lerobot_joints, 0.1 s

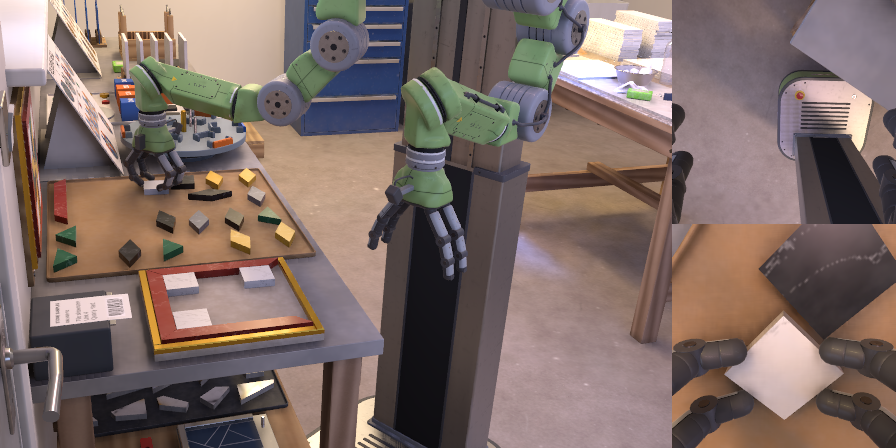R joints 64 -3 33 70 137 123 -28, 260 -567 14, 0 0 -100, -20 98 0, 42, tips 19 -29 132, 18 29 131, -18 28 131, -18 -28 131. L joints 2 -58 78 90 124 143 -148, 330 204 137, 0 0 -100, 0 -100 0, 126, tips 18 74 147, 18 -74 147, -18 -74 147, -18 74 147. Torso joints 815. Base. Camera 1304 841 682, -71 -59 -40, -65 76 5
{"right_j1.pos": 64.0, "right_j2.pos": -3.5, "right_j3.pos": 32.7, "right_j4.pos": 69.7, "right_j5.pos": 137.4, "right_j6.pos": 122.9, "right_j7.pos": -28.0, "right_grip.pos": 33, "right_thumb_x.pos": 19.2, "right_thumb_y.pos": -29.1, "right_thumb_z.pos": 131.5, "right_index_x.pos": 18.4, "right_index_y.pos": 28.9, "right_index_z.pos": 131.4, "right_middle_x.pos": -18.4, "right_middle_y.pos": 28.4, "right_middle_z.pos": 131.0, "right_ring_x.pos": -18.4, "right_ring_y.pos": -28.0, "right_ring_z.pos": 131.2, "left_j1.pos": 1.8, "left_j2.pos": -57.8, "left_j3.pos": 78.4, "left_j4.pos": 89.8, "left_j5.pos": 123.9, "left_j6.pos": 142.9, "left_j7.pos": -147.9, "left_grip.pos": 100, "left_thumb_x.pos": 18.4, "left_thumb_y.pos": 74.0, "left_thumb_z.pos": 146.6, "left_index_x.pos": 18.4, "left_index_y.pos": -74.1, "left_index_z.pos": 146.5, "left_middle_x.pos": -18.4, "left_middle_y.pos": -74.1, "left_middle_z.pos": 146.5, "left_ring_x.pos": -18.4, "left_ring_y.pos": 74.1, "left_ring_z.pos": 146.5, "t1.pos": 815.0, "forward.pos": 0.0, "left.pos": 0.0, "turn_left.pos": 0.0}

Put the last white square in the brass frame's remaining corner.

{"right_j1.pos": 64.0, "right_j2.pos": -4.2, "right_j3.pos": 34.3, "right_j4.pos": 70.3, "right_j5.pos": 136.0, "right_j6.pos": 125.2, "right_j7.pos": -29.4, "right_grip.pos": 21, "right_thumb_x.pos": 18.8, "right_thumb_y.pos": -18.6, "right_thumb_z.pos": 127.5, "right_index_x.pos": 18.4, "right_index_y.pos": 13.8, "right_index_z.pos": 125.4, "right_middle_x.pos": -18.4, "right_middle_y.pos": 14.2, "right_middle_z.pos": 125.0, "right_ring_x.pos": -18.4, "right_ring_y.pos": -14.2, "right_ring_z.pos": 125.3, "left_j1.pos": 1.8, "left_j2.pos": -57.8, "left_j3.pos": 78.3, "left_j4.pos": 89.8, "left_j5.pos": 123.9, "left_j6.pos": 142.9, "left_j7.pos": -148.0, "left_grip.pos": 100, "left_thumb_x.pos": 18.4, "left_thumb_y.pos": 74.0, "left_thumb_z.pos": 146.6, "left_index_x.pos": 18.4, "left_index_y.pos": -74.1, "left_index_z.pos": 146.5, "left_middle_x.pos": -18.4, "left_middle_y.pos": -74.1, "left_middle_z.pos": 146.5, "left_ring_x.pos": -18.4, "left_ring_y.pos": 74.1, "left_ring_z.pos": 146.5, "t1.pos": 815.0, "forward.pos": 0.1, "left.pos": 0.0, "turn_left.pos": 0.0}
